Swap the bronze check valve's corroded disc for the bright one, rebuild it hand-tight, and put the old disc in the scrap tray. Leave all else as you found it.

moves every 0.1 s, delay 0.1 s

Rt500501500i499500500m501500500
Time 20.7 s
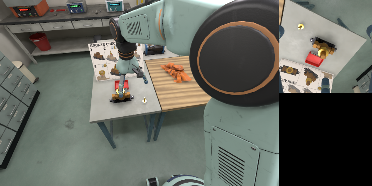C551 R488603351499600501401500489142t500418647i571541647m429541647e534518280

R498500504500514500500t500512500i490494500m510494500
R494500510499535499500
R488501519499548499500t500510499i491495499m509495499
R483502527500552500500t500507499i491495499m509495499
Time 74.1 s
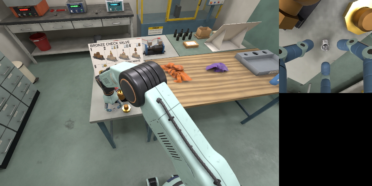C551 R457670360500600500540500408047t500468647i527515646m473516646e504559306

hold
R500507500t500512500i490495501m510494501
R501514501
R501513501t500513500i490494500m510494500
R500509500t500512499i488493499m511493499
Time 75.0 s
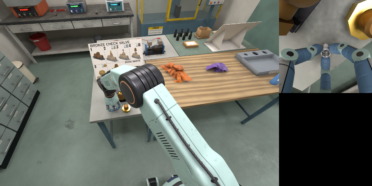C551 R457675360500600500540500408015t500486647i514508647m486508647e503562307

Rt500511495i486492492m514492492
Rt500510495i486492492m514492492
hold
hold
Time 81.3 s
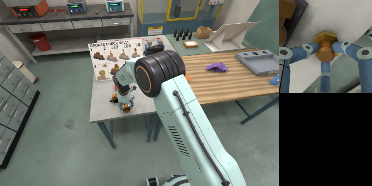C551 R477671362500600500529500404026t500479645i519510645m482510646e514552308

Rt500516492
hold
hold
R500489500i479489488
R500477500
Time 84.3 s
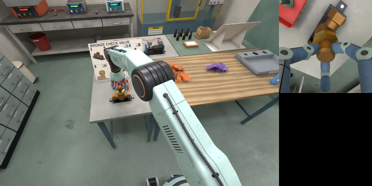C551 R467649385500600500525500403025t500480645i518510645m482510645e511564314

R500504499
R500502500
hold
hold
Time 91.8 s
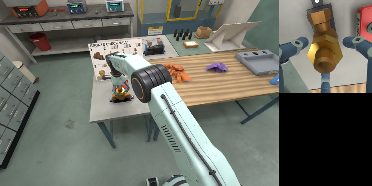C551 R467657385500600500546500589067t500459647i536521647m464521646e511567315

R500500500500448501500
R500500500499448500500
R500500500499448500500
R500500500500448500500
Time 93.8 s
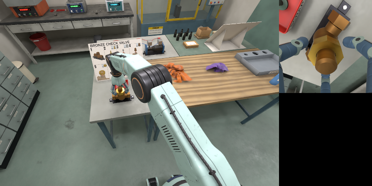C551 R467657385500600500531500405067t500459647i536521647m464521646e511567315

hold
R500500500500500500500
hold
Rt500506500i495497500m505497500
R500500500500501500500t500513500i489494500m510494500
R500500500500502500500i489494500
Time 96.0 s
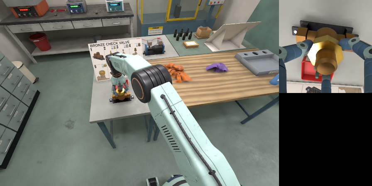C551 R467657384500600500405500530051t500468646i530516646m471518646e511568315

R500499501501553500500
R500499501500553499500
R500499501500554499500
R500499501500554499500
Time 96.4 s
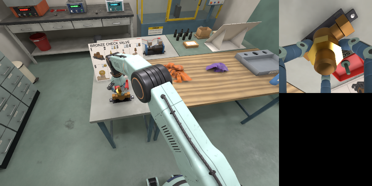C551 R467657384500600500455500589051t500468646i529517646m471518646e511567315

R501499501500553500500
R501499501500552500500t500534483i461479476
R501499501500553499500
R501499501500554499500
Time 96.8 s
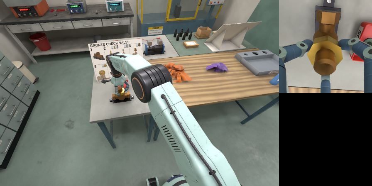C551 R467657385499600500533500594051t500468646i529517646m470517646e511567315

R501499501500554499500
R501499500500553499500
R501499500500553499500
R501499500500553500500
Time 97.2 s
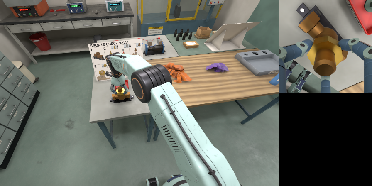C551 R467658385500600500591500541051t500468646i529517646m470517646e511568315

R501499500500553500500
R501499500500553499500
R500499500500553499500
R500499500500550500500
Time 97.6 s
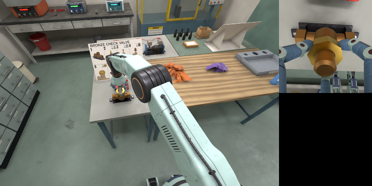C551 R467658385500600500588500453051t500468646i529517646m470518646e511568315

R500499500500531500500
hold
hold
Ri462477476
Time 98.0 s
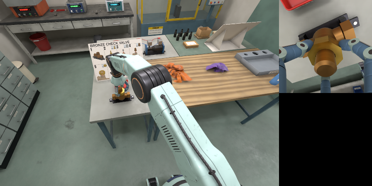C551 R467658385500600500572500431051t500468646i528518646m470518646e511568315

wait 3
R500498500
hold
hold
Rt500518493i479487491m521486491
R500498500500498500500t500499500i499500500m501500500
Rt500498500i502501500m499501500
R499498499500496500500t500496500i503502500m497502500
R500499499500487500500t500493500i506502500m495503500
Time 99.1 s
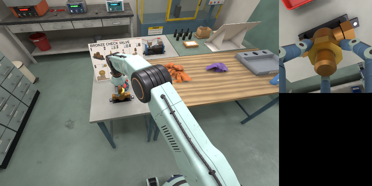C551 R467657385500600500574500432055t500466646i530519647m468519647e511568315

R500500500500476500500t500493500i506502500
R500501500499463500500m498501500
R500501500499453500500i501500500
R500500500500449501500
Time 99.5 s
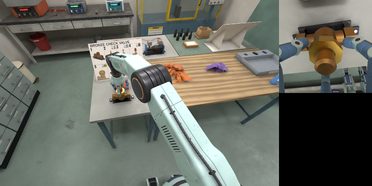C551 R467657385500600500593500462067t500459646i536521647m464521647e511568315

R500500500500448501500
R500500500500447500500
R500500500500448500500
R500500500499449500500
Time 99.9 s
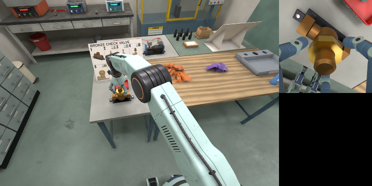C551 R467657385500600500592500539068t500458646i536521647m464521647e511567315

R500500500499449500500
R500500500499448501500
R500500500500448501500
R501500500500448501500
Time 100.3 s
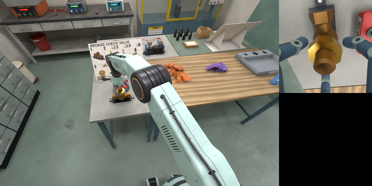C551 R467657385500600500537500593067t500458646i536521647m464521647e511568315

R500500500500448500500
R500500500500448500500
R500500500499448500500
R500499500499449500500
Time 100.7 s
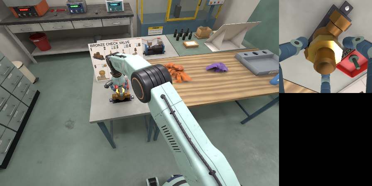C551 R467657385500600500451500587067t500458646i536521647m464521647e511568315

R500500500500449500500
R500500500500448501500
R500500500500447501500
R500500500500448500500
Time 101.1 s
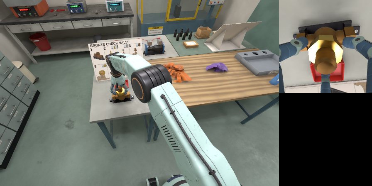C551 R467657385500600500404500528067t500458646i536521647m464521647e511567315

R500500500500448500500
R500500500500448500500
R500500500500447500500
R500500500499448500500
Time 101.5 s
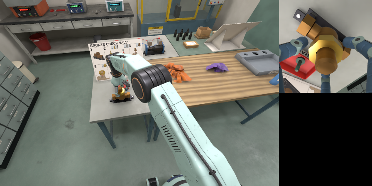C551 R467657385500600500408500460067t500458646i536521647m464521647e511567315

R500500500499449500500
R500500500500449501500
R500500500500448501500
R500500500500448500500
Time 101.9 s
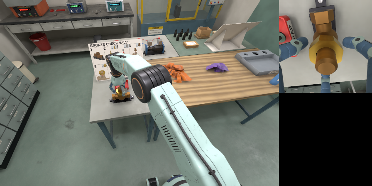C551 R467657385500600500473500404067t500458646i536521647m464521647e511567315

R500500500500452500500
R500500500500469500500
hold
hold
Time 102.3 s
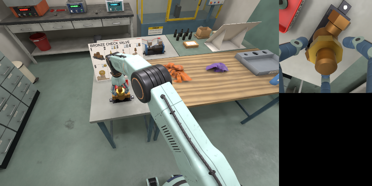C551 R467657385500600500527500404067t500458646i536521647m464521647e511568315

hold
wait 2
R500501500
hold
hold
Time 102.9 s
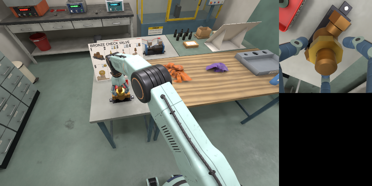C551 R467657385500600500528500404067t500458646i536521647m464521647e511568315

hold
Rt500512500i490494500m510494500
R500500500500502500500
Rt500511500i490494500m510494500
R500500500500503500500t500507497i489494496m510494496
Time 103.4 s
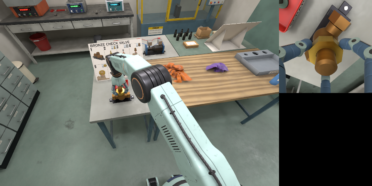C551 R467657385500600500527500404054t500466647i531518647m470518647e511568315

R500501500500509500500t500520492i474485487m525485487
R500501500500518500500t500531484i461478475m538478475
R500500500500533500500t500531485i461479475m538477476
R500499500500545500500i461480476
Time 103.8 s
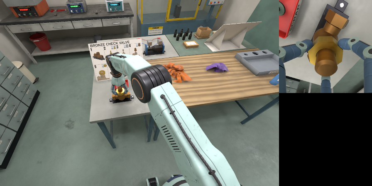C551 R467658385500600500498500400051t500467646i530516646m472518646e511568315

R500499500500551500500m536477477
R499499500501553500500
R499499500501553499500
R499499500500553499500
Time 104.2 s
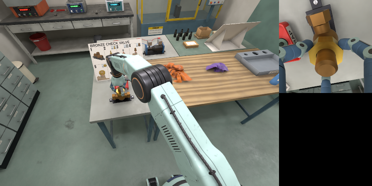C551 R467658385500600500427500431050t500468646i530516646m471518646e510568315

R499499501500552500500
R499499501501553500500
R499499501501552499500i460481476m536476477
R499499501500553499500
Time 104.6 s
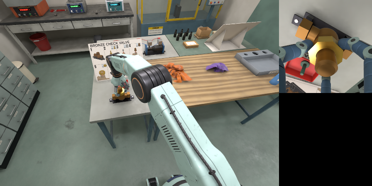C551 R467658385500600500400500494050t500467646i530515646m472518646e511568315

R499499501500552500500
R500499501501553499500
R500499502501553499500
R500499502500553499500
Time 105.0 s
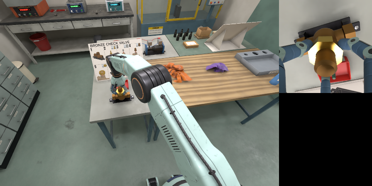C551 R467658384500600500433500574050t500467646i529515646m471517646e511568315

R500499502500552500500i461483477m536477477
R500499502500553499500
R501499501500553499500
R501499501501553499500
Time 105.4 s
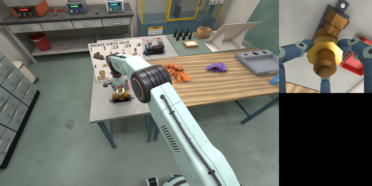C551 R467658385500600500496500600050t500467646i529516646m471516646e511568315

R501499501500552499500
R501499501500553500500
R501499501500553500500
R501499500500553499500
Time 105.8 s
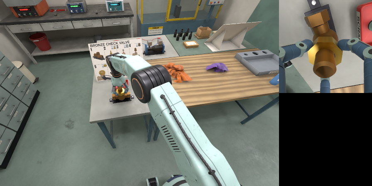C551 R467658385500600500568500573050t500467646i528516646m470516646e511568315

R501499500500553499500
R501499500500553500500
R501499500500553500500
R501499500500552499500
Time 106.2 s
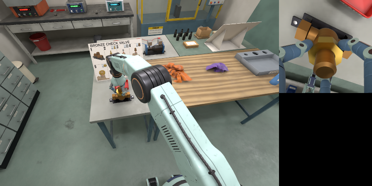C551 R467658385499600500600501492050t500467646i528516646m470516646e511568315

R500499500500553499500
R500499499500549499500
R500499499500530500500
R500499499500511500500m538478476
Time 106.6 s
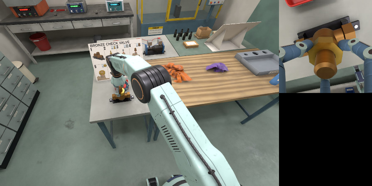C551 R467658385500600500574500432050t500467645i528517646m470517646e511568315

hold
hold
R500499499500498500500t500523491i470485485m530482484
Rt500508498i489494497m511493497
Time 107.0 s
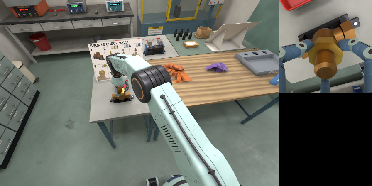C551 R467658385500600500573500431051t500467645i528517646m470517646e511568315

R500499499500498500500t500499500i501500500m499500500
R500499499500495500500t500497500i503501500m498502500
R500500500500486500500t500496500i504502500m497503500
R500500500500476500500t500494500i506504500m496504500
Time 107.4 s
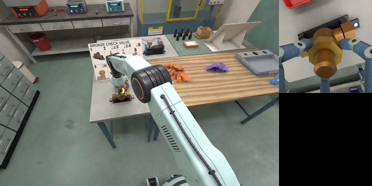C551 R467658385500600500577500437057t500464646i531518646m468518646e511568315

R500500500500463500500t500494500i505503500
R500500500500453500500t500497500m498501500
R500500500499448501500
R500500500499447501500
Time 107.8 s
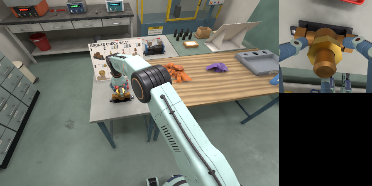C551 R467658385500600500600500502067t500458646i536521646m464521646e511568315

R500500500500449500500t500500501
R500500500500448500500
R500500500500448501500
R500500500500449501500
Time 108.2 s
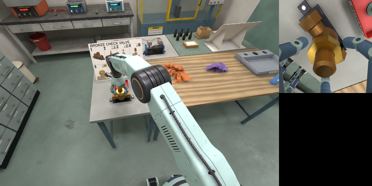C551 R467658385500600500576500565067t500458647i536521646m464520646e511568315

R500500500500448500500
R500500500499448500500
R500500500499448500500
R500500500500448500500
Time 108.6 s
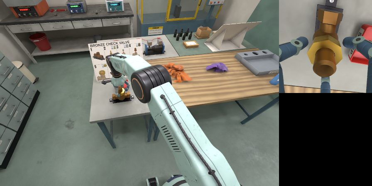C551 R467658385500600500499500600067t500458647i536521646m464520646e511568315

R500500500500447501500
R500500500499447501500
R500500500500448500500
R500500500500452500500
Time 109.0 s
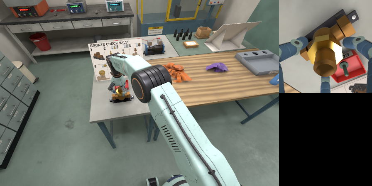C551 R467658385500600500427500568067t500458647i536521646m464520646e511568315

R500500500500470500500
R500500500500490500500
R500500500
hold
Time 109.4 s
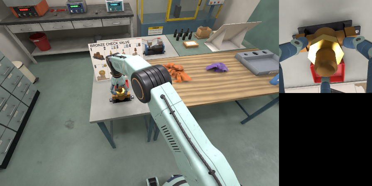C551 R467658385500600500412500547067t500458647i536521646m464520646e511568315

Rt500506500i495497501m505497501
R500500500500501500500t500512500i490494501m510494501
R500500500500502500500t500512500i490494500m510494500
R500500500500503500500t500503499i496498499m504498499
R500500500500504500500t500515494i482490492m518490492
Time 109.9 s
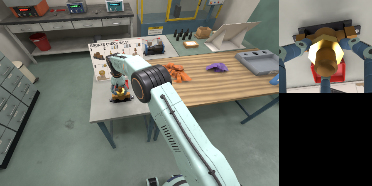C551 R467658385500600500413500549054t500465648i531518647m470517648e511568315

R499500500500509500500t500527488i468481482m532481482
R500500500500517500500t500533484i462478476m538478475
R499499500500531500500m537479476
R499499500500543500500t500531485
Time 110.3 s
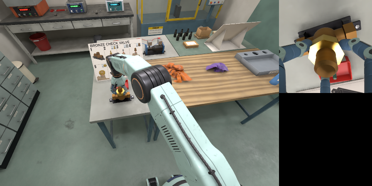C551 R467659385500600500424500565051t500467646i529517646m472516646e511568315

R499499500501547500500m537480477
R499499501501548499500
R499499501500549499500
R499499501500549500500
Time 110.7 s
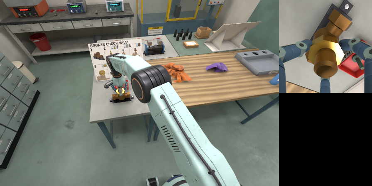C551 R467659385500600499494501600051t500467646i529517646m471516646e510569315

R499499501501549500500
R499499501501549499500
R499499501501549499500
R499499502501547500500
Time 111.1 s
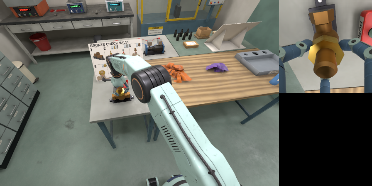C551 R467659384500600500555500583050t500467646i529518646m471516646e510568315

R500499502501544500500i464477478
R500499502500539500500
R499499504500535499500i459482477m532476478
R499499505501531499500i455486477m527473480
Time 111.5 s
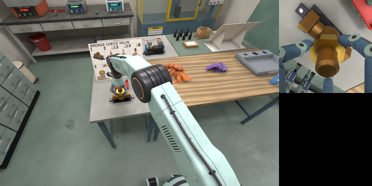C551 R467659384499600500593501537051t500467646i535511646m478522645e511568316

R500499502500526499500i456490477m528468478
R501499500500521500500i459495479m528464476
R501498500501518500500i458499479m526461476
R501498500501514500500i457503480m524457476
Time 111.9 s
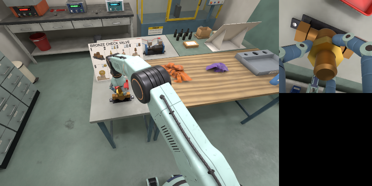C551 R467659385500600500600500503049t500468645i531502644m480528645e511569315

R501498500500509500500i457506480m522455476
Ri456508481m521453476
R502498499t501529486i456510480m519451475
Rt501529486i455512480m519449474
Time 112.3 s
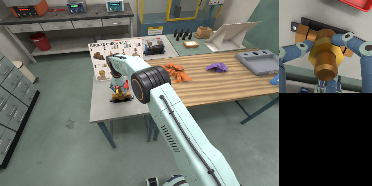C551 R467659385500600499600500496049t500469645i531502644m481529644e511569315

Rt501529486i455514480
Rt501523491i461506484m522458479
R502498499501502500500t500508498i487499497m512485495
R502498499501500500500t500499500i501500500m499501500
R501498499500499499500t500497500i503502500m497502500
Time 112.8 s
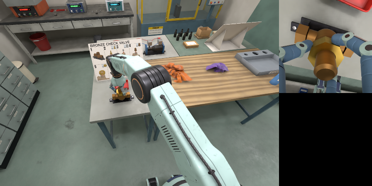C551 R467659385499600500600501497052t500467645i533501644m481530644e511568315

R501498500500498499500t500496500i503504500m495503500
R501493500500498500500t500483500i514516501m481504501
R500485500t500472500i521525501m475504501
R500471500t500481501i515520502m479501502
